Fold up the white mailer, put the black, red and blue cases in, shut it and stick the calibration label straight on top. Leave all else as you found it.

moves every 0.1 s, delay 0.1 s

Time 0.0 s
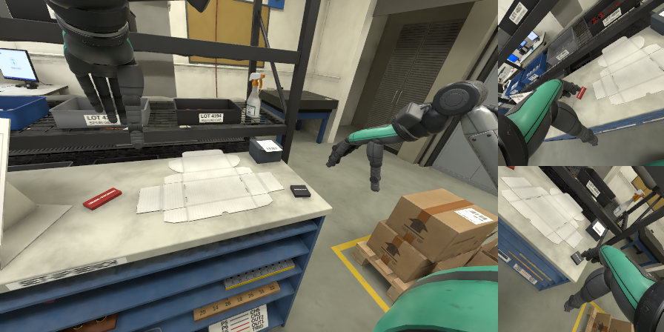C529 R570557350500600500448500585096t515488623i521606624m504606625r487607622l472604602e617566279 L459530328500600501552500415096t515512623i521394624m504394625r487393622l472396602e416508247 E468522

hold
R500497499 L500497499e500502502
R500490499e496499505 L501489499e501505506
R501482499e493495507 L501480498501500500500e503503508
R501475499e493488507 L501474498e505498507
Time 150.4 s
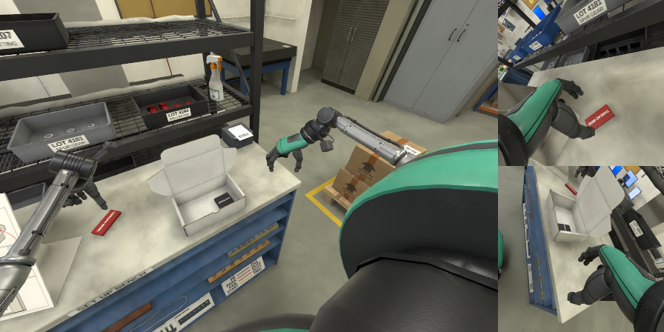C542 R534617375499600501401499512070t515504624i524589626m506589625r490540566l479539560e600571302 L384623342499600500595501469073t515497625i524409625m506409625r490460566l478461559e419582249 E467542

hold
R500500500
L500500500
E503500
E519500
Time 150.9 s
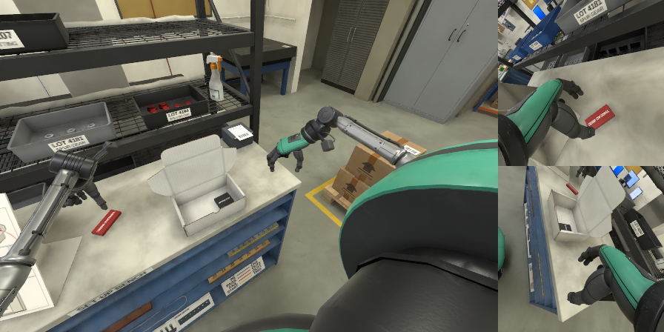C542 R535617375500600501401499511070t515504624i524589626m506589625r490540566l479539560e600571302 L384623342499600500595501469073t515497625i524409625m506409625r490460566l478461559e419582249 E467542

E549500
E583500
E608500
E614500
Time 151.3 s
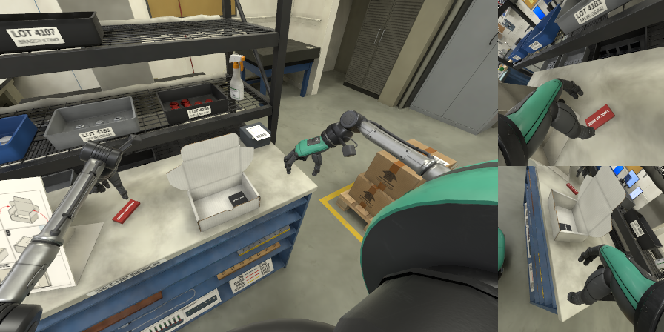C542 R549617371500600501402499521070t515504624i524589626m506589625r490540566l479539560e607571293 L395623353499600500592501460073t515497625i524409625m506409625r490460566l478461559e422582257 E472542

E598500
E564500
hold
hold
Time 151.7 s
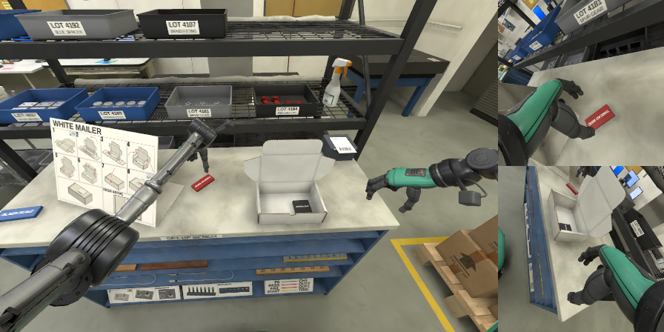C542 R607617336500600501422499563070t515504624i524589626m506589625r490540566l479539560e624571239 L462623388499600501564501423073t515497625i524409625m506409625r490460566l478461559e442582291 E499542

hold
hold
hold
hold
L500511499t500499500i500503500m500503500
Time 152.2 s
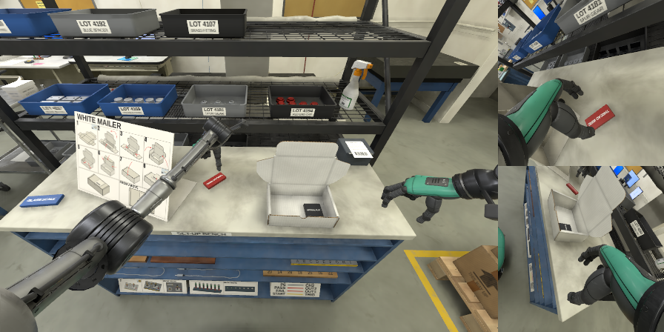C542 R611617331500600501425499566070t515504624i524589626m506589625r490540566l479539560e624571234 L468623390499600501561501421073t515497625i524409625m506409625r490460566l478461559e445582293 E502542

L500524498t500497500i500505500m500505500
L500538497i500505500m500505500
L500541498500500499500t500496500
L500538499t500497500
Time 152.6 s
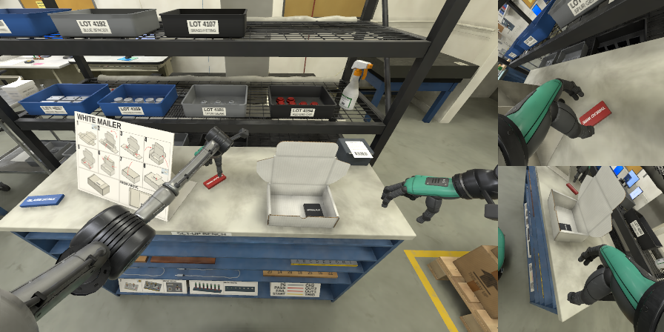C542 R611617331500600501425499566070t515504624i524589626m506589625r490540566l479539560e624571234 L469633389499600501561501420066t515495625i524414625m506414625r490460566l478461559e446584292 E502542

L500529500t500496500i500503500m500503499
L500520500t500499500i500501500m500501500
L499515500t500497500i500502500m500502500
L499509499t500500499i500499500m500499500
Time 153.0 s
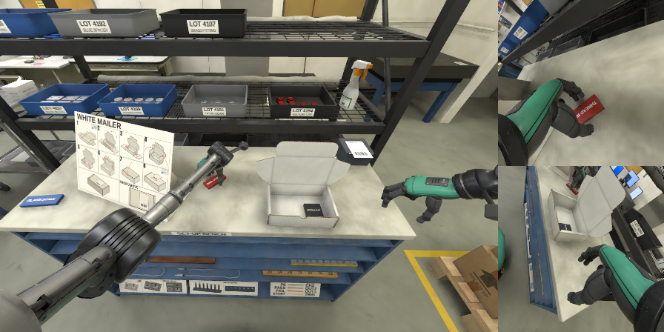C542 R611617331500600501425499566070t515504624i524589626m506589625r490540566l479539560e624571234 L468645389500600500561500421061t515492625i523416625m506416625r490460566l478461559e449585291 E502542

L500503500
Lt500501500m500498500
Li500499500
Lm500498501
Lt500493500i500506500m500505501
Lt500488500i500512500m500511500
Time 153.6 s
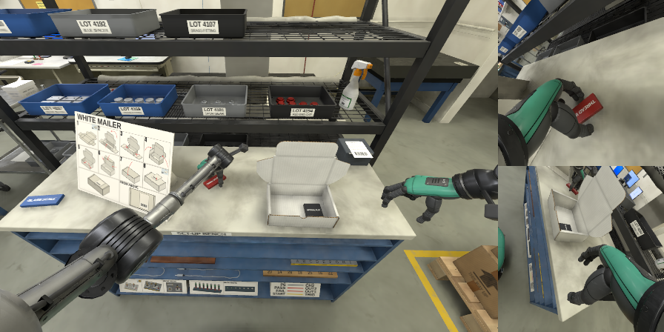C542 R611617331500600501425499566070t515504624i524589626m506589625r490540566l479539560e624571234 L468646389500600501561501420061t515492624i523415625m506415625r490460566l478461559e449585291 E502542

Lt500488500i500512500m500512500
Lt500489500i500510500m500512500
Li500505500m500505500
Lt500501500i500501500m500501500
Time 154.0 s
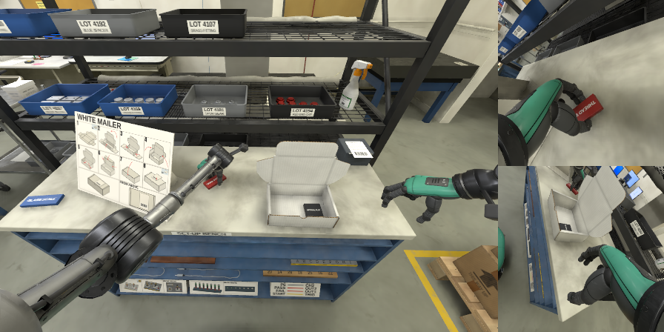C542 R611617331500600501425499566070t515504624i524589626m506589625r490540566l479539560e624571234 L469646389500600501561501420039t515482625i524428625m506428625r490460566l478461559e449585291 E502542

Lt501487497i499507498m500505498r500500499l501500499
Lt503472492i498515496m500512495r500500497l501500497
Lt504463487i498518495m500516494
Lt504466488r500500497l500500497
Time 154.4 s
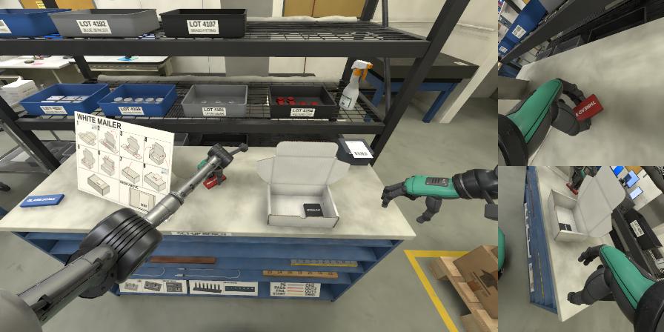C542 R611617331500600501425499566070t515504624i524589626m506589625r490540566l479539560e624571234 L469646389500600501561500420035t515480624i523429625m506430624r490460565l479461558e449585291 E502542

L500494499t504466488i498519494m499517494r500500497
L500481499t503468490i498519495m499516495r500500497l500499498
L500464500t503471491i498517496m499515495r500500497l501499498
L499451500t503473493i498515497m499513496r500499497l501499498
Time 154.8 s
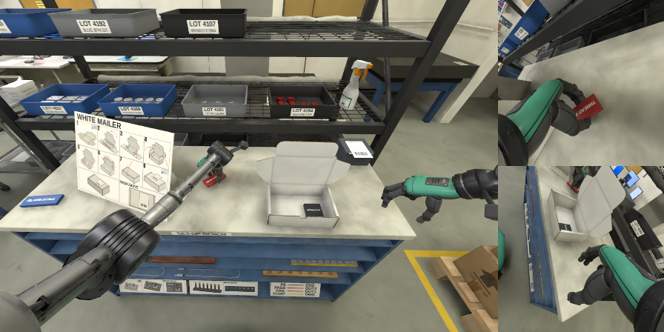C542 R611617331500600501425499566070t515504624i524589626m506589625r490540566l479539560e624571234 L469641389500600501561501420034t515479624i524430625m506430625r490460561l479460554e448585291 E502542

L504449493500504500500t502477494i499513497m499511497l500499498e484498501
L511454481500511500500t502480495i499512497m500509497r500499498l500500498
L518469469499518501500t502483496i499510497m500508497l500499498
L522484460499523500500t501484497i499510498m500507498r500499498l500499499
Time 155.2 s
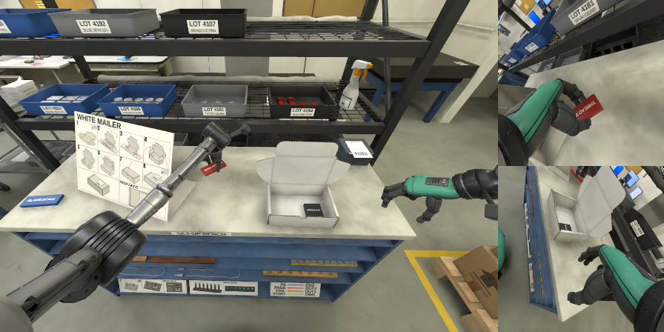C542 R611617331500600501425499566070t515504624i524589626m506589625r490540566l479539560e624571234 L470624386500600502556501417035t515479624i524429626m506430625r490459558l479459552e442586290 E502542

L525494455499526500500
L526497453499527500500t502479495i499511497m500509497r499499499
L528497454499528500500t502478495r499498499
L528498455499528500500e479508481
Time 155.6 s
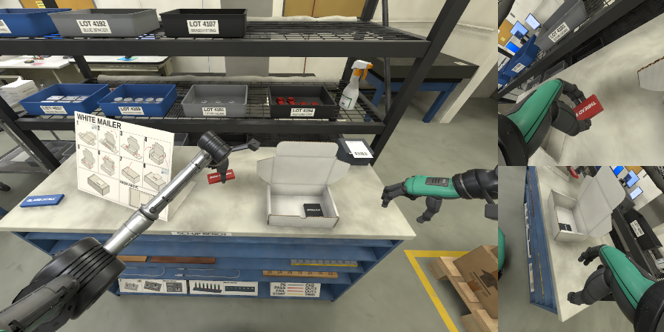C542 R611617331500600501425499566070t515504624i524589626m506589625r490540566l479539560e624571234 L481620367500600501521501402035t514480624i524430625m506431625r490458556l478458551e433593281 E502542

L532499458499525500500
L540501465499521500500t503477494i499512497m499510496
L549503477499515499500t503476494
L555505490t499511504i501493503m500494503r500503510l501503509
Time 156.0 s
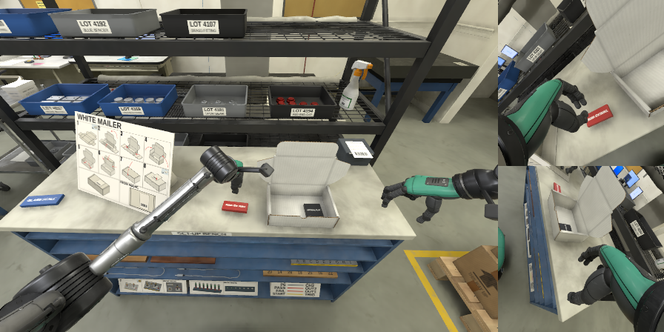C542 R611617331500600501425499566070t515504624i524589626m506589625r490540566l479539560e624571234 L493619353499600501491501400010t516464621i523439623m506438622r490457556l478458551e428596275 E502542

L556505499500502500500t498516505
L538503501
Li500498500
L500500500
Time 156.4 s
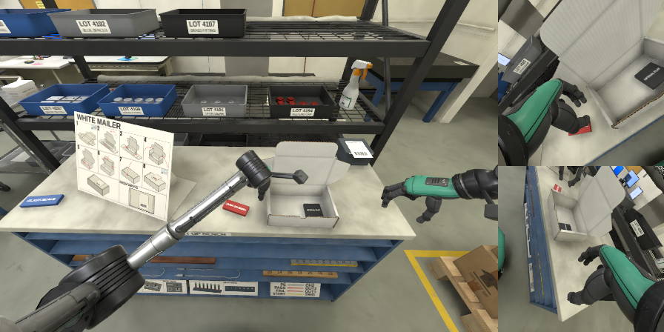C542 R611618331500600501425499566070t515504624i524589626m506589625r490540566l479539560e623571234 L513621350499600501485500401027t515474624i524432626m506432625r490460565l479461560e441596279 E502542

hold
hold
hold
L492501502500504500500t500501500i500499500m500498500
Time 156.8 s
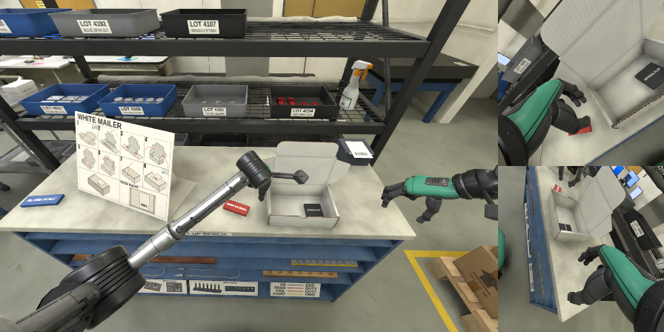C542 R611617331500600501425500566070t515504624i524589626m506589625r490540566l479539560e624571234 L513621351500600501485501401028t515475624i524432625m506432625r490460566l479461560e442596279 E502542

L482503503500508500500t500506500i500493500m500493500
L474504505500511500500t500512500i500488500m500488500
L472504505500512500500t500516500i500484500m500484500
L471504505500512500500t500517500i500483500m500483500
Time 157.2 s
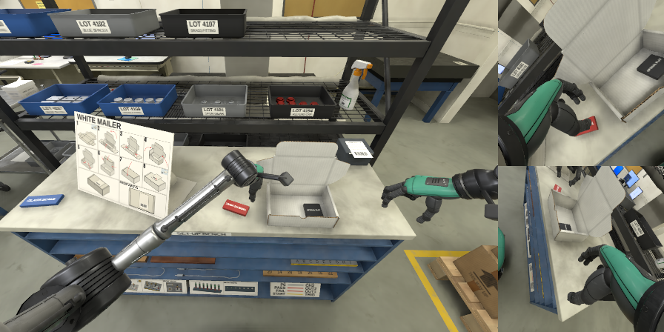C542 R611617331500600501425499566070t515504624i524589626m506589625r490540566l479539560e624571234 L507622352499600501476501403040t515480624i524425625m506425625r490460566l479461560e435596278 E502542

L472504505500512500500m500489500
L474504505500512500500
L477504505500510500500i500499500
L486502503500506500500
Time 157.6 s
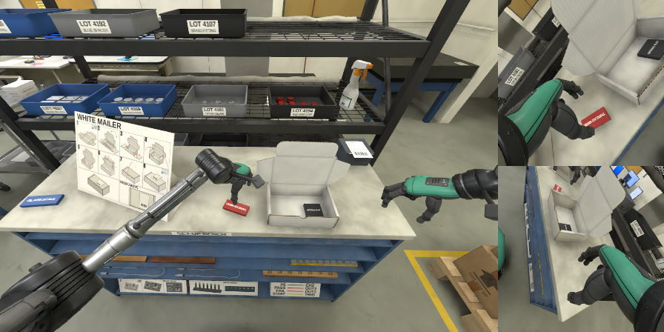C542 R611617331500600501425499566070t515504624i524589626m506589625r490540566l479539560e624571234 L495624354499600501458501409073t515497624i524409626m506409626r490460566l479461560e425594276 E502542

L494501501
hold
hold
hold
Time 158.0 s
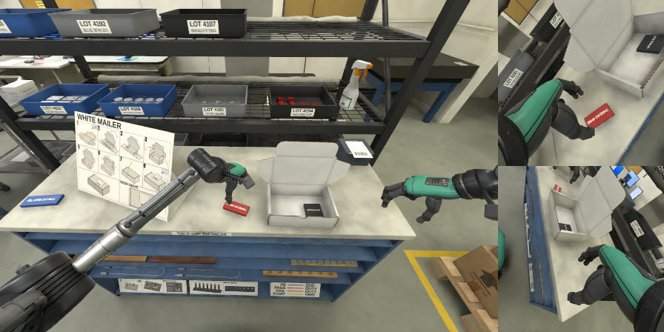C542 R611617331500600501425499566070t515504624i524589626m506589625r490540566l479539560e624571234 L493625355499600501455501411074t515498624i524409626m506409626r490460566l479461560e422593275 E502542

L500511500500501500500t500494500i500504500m500505500
L500523500
L499535500499501500500i500504500m500505500
L499538500500501500500t500497500i500501500m500501500
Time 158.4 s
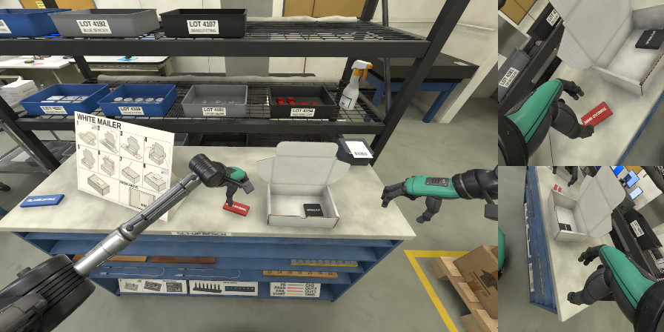C542 R611617331500600501425499566070t515504624i524589626m506589625r490540566l479539560e624571234 L493631355499600501454500411065t515493624i524412626m506413626r490460566l479461560e422594274 E502542

L500534500t500491500i500504500m500504499r500500499l500500498
L501526499t500499500i500501500m500501500r500500501l500500499
L500518500t500502500i500501500r500500501
L499515500m500498500l500500501
